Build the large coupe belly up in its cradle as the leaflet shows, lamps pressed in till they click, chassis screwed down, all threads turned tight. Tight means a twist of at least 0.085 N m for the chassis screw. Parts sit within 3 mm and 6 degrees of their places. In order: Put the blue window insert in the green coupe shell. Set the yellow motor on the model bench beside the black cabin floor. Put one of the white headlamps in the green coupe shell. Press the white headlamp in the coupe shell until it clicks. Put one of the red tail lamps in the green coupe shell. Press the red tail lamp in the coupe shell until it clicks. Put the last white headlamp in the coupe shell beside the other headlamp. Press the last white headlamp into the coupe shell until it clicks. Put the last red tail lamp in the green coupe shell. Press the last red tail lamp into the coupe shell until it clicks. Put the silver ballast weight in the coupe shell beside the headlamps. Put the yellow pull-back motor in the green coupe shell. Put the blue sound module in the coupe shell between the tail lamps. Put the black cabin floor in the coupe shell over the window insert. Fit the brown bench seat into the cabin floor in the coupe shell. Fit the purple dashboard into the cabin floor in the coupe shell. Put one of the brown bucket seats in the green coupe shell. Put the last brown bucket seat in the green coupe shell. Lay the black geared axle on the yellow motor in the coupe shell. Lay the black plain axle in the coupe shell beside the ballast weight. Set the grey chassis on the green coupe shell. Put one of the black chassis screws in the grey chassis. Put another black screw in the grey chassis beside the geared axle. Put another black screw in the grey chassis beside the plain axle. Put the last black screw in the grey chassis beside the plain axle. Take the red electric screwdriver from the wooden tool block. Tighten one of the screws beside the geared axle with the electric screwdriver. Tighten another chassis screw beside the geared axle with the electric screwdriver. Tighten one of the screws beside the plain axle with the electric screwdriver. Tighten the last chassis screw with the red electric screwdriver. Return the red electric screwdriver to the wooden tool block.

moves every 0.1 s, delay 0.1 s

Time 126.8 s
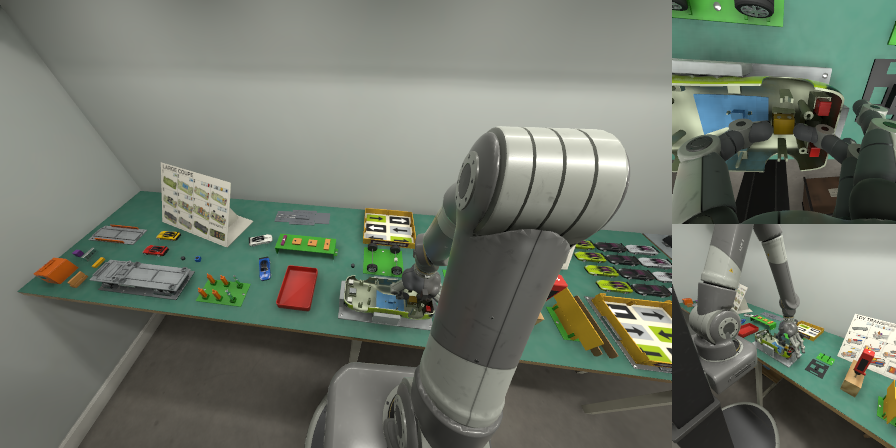C545 R569685344506600501599494488025t500474658i530598674m500523660r470598674e546531296

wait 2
R501493500
R501483500
R500471500i500502499r500502499
R500464500i500513493m500499500r500513493
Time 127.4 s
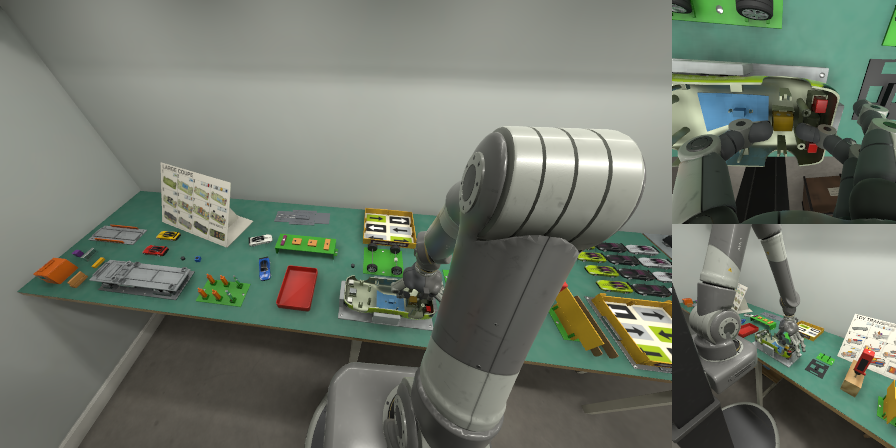C545 R569680343506600501599495488028t500474658i530598674m500525661r470598674e546529288

R500468500i500519489r500519488
R500479500i500519488m500498499r500519487
R500490500i500513490r500512491
Rt500501500i500507494r500507495
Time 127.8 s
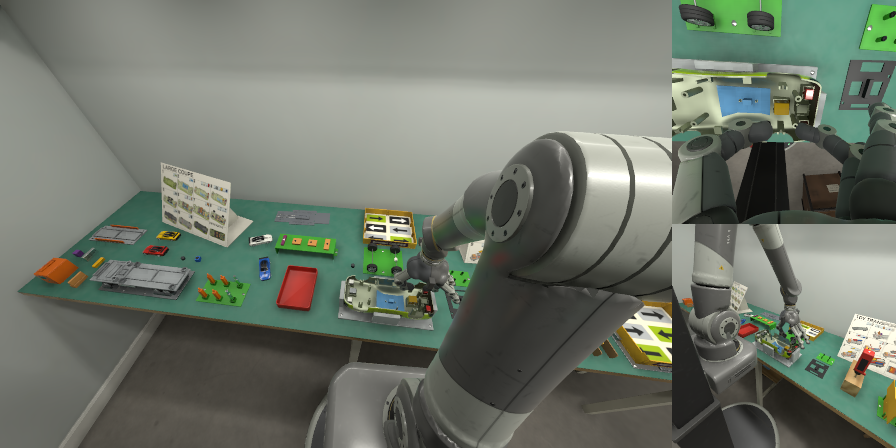C545 R569668344506600501599495488027t500474658i530619662m500524660r470618662e545526279

Ri500504496r500505496
Ri500503497
hold
Rr500501499 B497500505
